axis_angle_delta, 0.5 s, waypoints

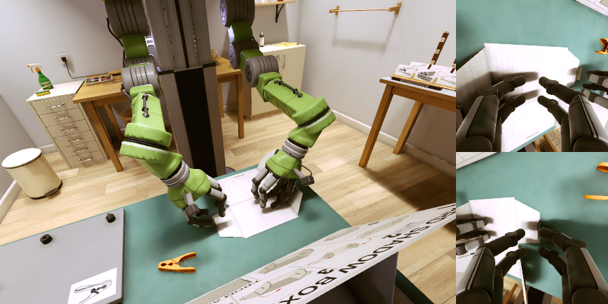R 617 -127 42, 3 39 -92, -1 -92 -39, 21, tips 18 -18 147, 18 19 147, -18 18 146, -18 -18 146. L 622 25 23, 1 -48 -88, 0 -88 48, 20, tips 18 18 147, 18 -18 147, -18 -19 146, -18 18 147. Base. Camera 975 -194 467, -78 27 -56, 37 93 -7

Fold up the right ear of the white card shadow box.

right position: 0.2 -1.0 -0.3; rotation: -0.26 0.96 -0.01 0.5; gripper: 2.1; thumb: 0.0 -0.1 0.0; index: 0.0 0.0 0.0; middle: 0.0 0.0 0.0; ring: 0.0 0.0 0.0
left position: -0.2 0.0 -0.8; rotation: -0.51 0.75 -0.42 0.9; gripper: 3.0; thumb: 0.0 0.1 0.0; index: 0.0 -1.0 0.3; middle: 0.0 -1.2 0.3; ring: 0.0 0.1 0.0
base: 0.0 0.0 0.0
